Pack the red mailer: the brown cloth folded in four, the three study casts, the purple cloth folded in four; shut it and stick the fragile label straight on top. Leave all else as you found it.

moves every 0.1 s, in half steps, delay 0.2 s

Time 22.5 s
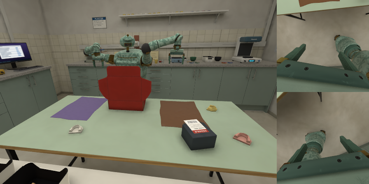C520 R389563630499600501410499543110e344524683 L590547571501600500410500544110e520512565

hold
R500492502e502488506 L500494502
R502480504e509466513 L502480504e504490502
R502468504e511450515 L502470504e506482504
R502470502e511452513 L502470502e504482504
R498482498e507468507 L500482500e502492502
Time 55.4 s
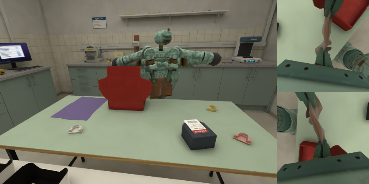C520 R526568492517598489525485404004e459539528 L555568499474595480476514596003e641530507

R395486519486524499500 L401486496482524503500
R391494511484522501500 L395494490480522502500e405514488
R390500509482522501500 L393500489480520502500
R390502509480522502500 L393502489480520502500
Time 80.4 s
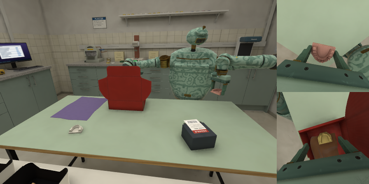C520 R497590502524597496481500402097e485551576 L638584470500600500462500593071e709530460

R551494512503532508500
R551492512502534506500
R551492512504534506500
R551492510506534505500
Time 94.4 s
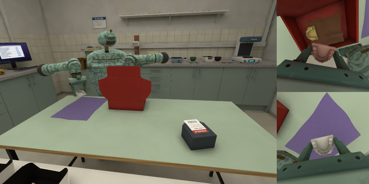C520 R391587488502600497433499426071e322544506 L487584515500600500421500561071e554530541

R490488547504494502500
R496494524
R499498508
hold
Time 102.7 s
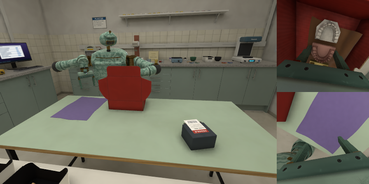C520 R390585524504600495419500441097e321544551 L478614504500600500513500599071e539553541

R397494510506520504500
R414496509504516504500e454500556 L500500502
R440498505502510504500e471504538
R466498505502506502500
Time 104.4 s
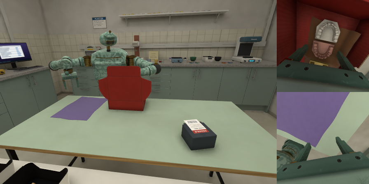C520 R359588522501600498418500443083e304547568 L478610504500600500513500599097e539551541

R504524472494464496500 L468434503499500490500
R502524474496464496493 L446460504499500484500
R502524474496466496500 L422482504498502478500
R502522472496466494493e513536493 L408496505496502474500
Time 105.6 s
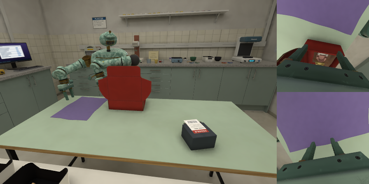C520 R361603504514599497476501403050e313566562 L437591505526596496516500599097e490531522

L432542457498504502500
L452546452
R502498502 L473540458
L485528469
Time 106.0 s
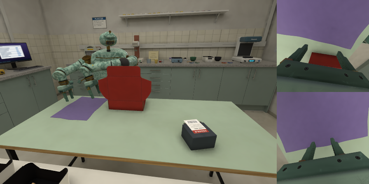C520 R361605502514599497481500402050e314567562 L416598499526596496519500598097e471538523

L497514484
hold
hold
L500500500
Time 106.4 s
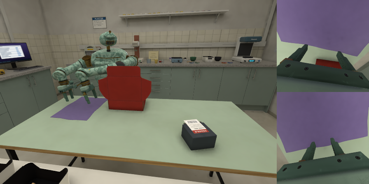C520 R361605502514599497481500402050e314567562 L412604492526597495519500598097e463544525

hold
hold
R500506500500500498500 L502506502500500500493
R500514500500500496500 L502516502
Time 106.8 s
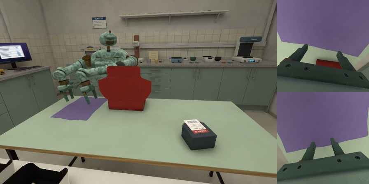C520 R361605502514599497481500402050e314567562 L412604492525597495519500598097e464544525

R500526500500500494500 L502528502500500498500
R500532500498498494500 L500536502500498496493
R502536500498498494500 L500540502500498496500
R502536500500498494500 L502536502498498496493
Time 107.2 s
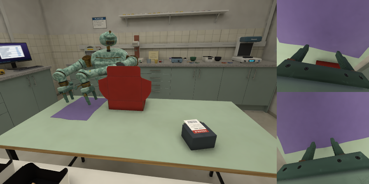C520 R361608502517599497481500402050e314569563 L413608492526596495519500598090e463546525

R502530500500500496500 L502532502
R500524500 L500526502500500500493
R500518502 L500518502
R500512502 L500512500500500500493
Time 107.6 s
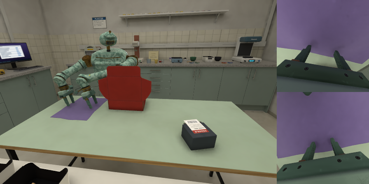C520 R362615501521598497482500402050e315574565 L413616492529596495518500598076e461551526

hold
R500506500 L502508502500500500493
hold
L502508502500500500493
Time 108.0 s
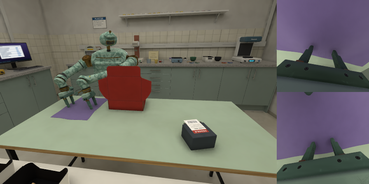C520 R362618502521598496482500402050e315575566 L413618492528596495518500598063e461553526

hold
hold
R500504500500500500491 L500506500502500500491
R502504500 L498504500
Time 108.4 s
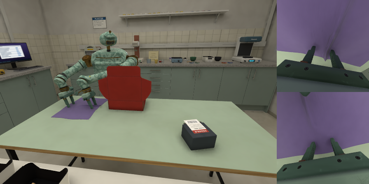C520 R362618502521598496482500402050e315575566 L413618492528596494518501598049e461553526

R502504500500500500491 L498504500500500500491
L500504500
R500504502500500500491 L502504500500500500491
hold
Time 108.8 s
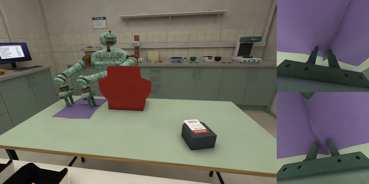C520 R362618501521598496482500402035e315575565 L412618492528596495518500598032e461553526

R500504500500500500491 L502504500500500500491
hold
R500504500500500500492 L502504500500500500494
hold
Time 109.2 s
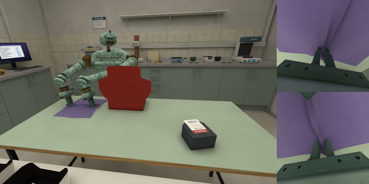C520 R362618501521598496482500402017e315575566 L412618492528596494518500598014e461553526

R500504502500500500495 L500504500502498500497
hold
L502504502500500500497
R500504500502500500500
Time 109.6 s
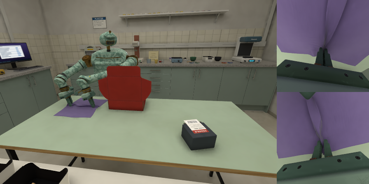C520 R362618501521598496482499402009e315575566 L412618492528596494518501598003e461553526

R500504500502500500496
hold
hold
R500502502 L502502500
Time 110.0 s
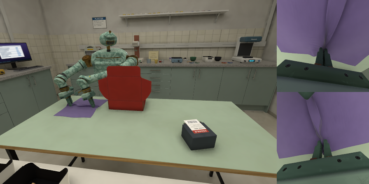C520 R362618501521598496482500402008e315575565 L412618492528596494518501598003e461553526

R498496502500500500497 L502496500
R498484502500500500497 L502484500
R498468502 L504468500
R500446500 L504446502
R504430496498496500497e499468484 L504432504498496500500
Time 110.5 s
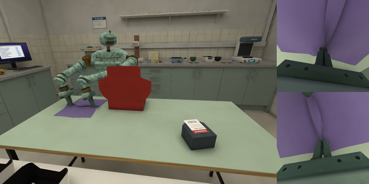C520 R362617501521598496482500402006e315575565 L412617492528596495518500598003e461552526

R509428487494488500500e506470477 L506428505494490504500
R516432479490482503500e514472473 L509434509491484507500
R523440468486476503500 L511442513485478511500
R527446462484472503497 L515446515483472513500
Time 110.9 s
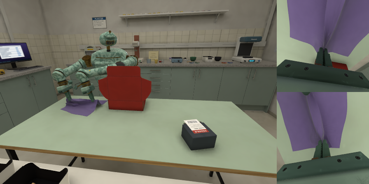C520 R362603500521598495486498401002e314568562 L413604493527596493515503599003e465543524

R529450460482468503500 L517448515483470513500
R531448459482468501500 L515450515481470514500
R529448460482468501500 L513450517481470514500
R529450460482468503500 L515450515481470514500
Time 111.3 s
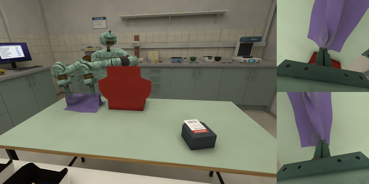C520 R368592492521597488506487401002e320564555 L416592495520597486495516599003e474533523

R531450459482470503500 L517450515481472514500
R531448459480470502500 L517450515481472514500
R529448462480470502500 L515450515483472513500
R529452464482470501500 L515450515483472513500
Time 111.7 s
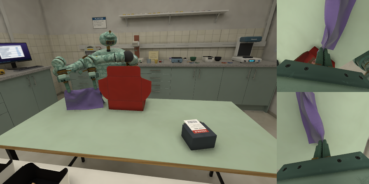C520 R374581483523596482529475408002e327559549 L419581498514596475472529592003e482523524

R525460468484474503500 L513458513485476511500
R518470476488482503500 L511470509489482507500
R507482487494490500500 L504484506494490504500
R498498500498496500500 L499496508
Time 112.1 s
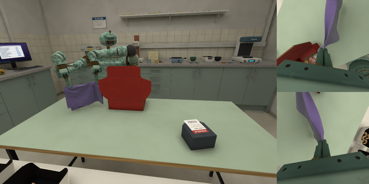C520 R380571475526593475549465420002e335555544 L422571501511593465452536580003e488513527

R489516515502500502500 L489514519504498502500e498514494
R478532530504500506500 L482532532506498504500e487522491
R467548543509500507500 L472548544508500505500
R460558553511502509500 L464556555513502507500
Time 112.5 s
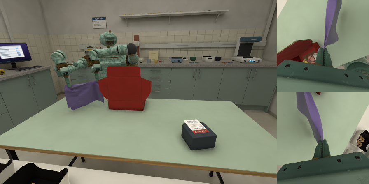C520 R381570475527593475553464423002e336555543 L422570503510593464447536577003e488512527

R459564560513502509500e457536536 L461564561513502509500
R457566560515500509500e459534537 L461564561513500509500
R457566560515500509500e459530539 L461564561515500509500
R457564560513500509500 L461564561515500509500
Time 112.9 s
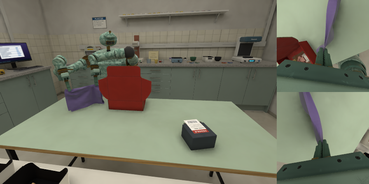C520 R374581485521596481555472421002e327562549 L415582513505595470445528579003e483518525

R457566562513500511500 L461564561513500509500
R457566562515502511500 L461564563513502509500
R457566560515502511500 L461564563515502509500
R459564560513500509500 L461564561515500509500
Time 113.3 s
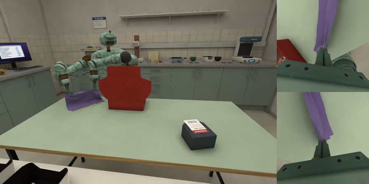C520 R365595497516598490557483419002e319568558 L406595525499598479443517581003e476527523

R459562558513500509500 L463560559513500509500
R460556553511502509500 L464554557511502509500
R471544540509502507500 L473542544509502507500
R480528528506500505500 L484528529506500504500
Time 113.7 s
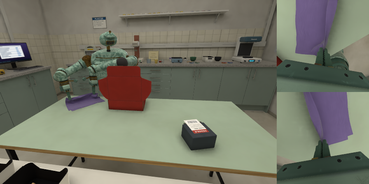C520 R358607508510599498557492418002e312572567 L399607536494599487443507582003e468537523

R487514515 L493514515504500502500
L499506508
hold
hold
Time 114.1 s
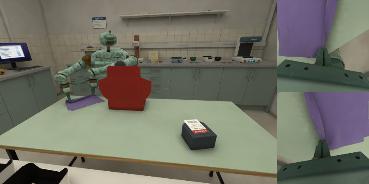C520 R353614515507600504557499418002e309574572 L394615543490599492443501582003e465543524

R498502500500502502540 L502500504500502500540
R498502500500502502540 L502500504500502500540
R498500502500502502540 L500500502502500500540
R500500504500500500540 L500498500500500500540
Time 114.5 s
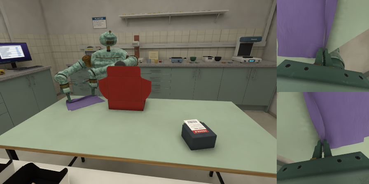C520 R352615515506600504557500418023e309574572 L394615544490599492443500582020e465543524

R500500502500500500500 L500498502500500500533
hold
R500496500 L500498500
R500488502 L500488500
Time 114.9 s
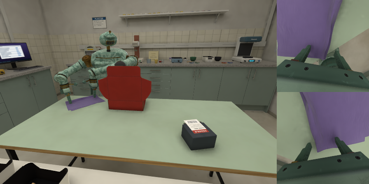C520 R352615515506600504557500418078e309574572 L394615544490599493443500582078e465543524

R500474502 L500476500e502490500
R502456502500502500500 L500458500500502500500e504478500
R504444502500506500500 L502446496500506500500e506468500
R506452505500514500500 L501452488500514500500e508476499
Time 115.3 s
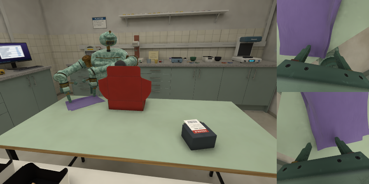C520 R352613515506600504557500418078e309572571 L394613544490599493443500582078e465542524

R513468507500522498500 L498468480500524500500
R517484509500530498500 L498484472500532502500
R521494510502536498500e498500500 L499494468500536502500
R521498510500538498500 L499500466500536502500
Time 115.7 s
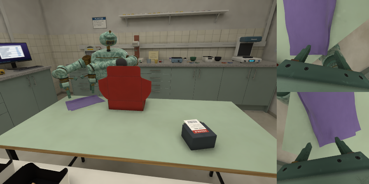C520 R354603516507600503548499412078e307566570 L394604541489599494452500587078e468538524

R521500512500538496500 L499500466498538502500
R521498512500538496500 L499500464498538502500
R521498510500538498500 L499498466500538502500
R521498510500536498500 L499500466500538500500
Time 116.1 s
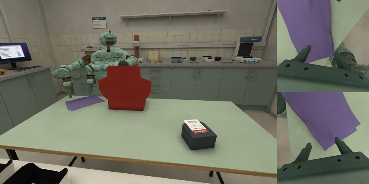C520 R358603519509600500519498402078e306565570 L393603533486599498481499598078e471543523

R521498510500536496500 L499500466498538500500
R521500512500538496500 L499500466498538502500
R521500512502538498500 L499498466500536502500
R519498511502538498500 L501500466500536502500
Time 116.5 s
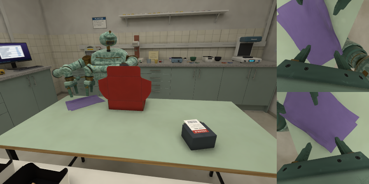C520 R363603521511599497491498400078e306564571 L393603526486599502509499600078e473547522

R521498510500536496500 L499500466498538502500
R519498512500538498500 L499500466498538502500
R521498512500538498500 L499498468500538502500
R521498510500538498500 L501498466500538502500
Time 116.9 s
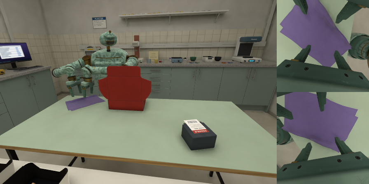C520 R367603523511599494464498407078e306563570 L393603518486599507536499593078e473550523

R519500511500536496500 L501500466498538502500
R519498512500536496500 L499500466498538502500
R519498512500538498500e505502494 L499500466498538502500
R521498510500536498500 L499498468498536502500
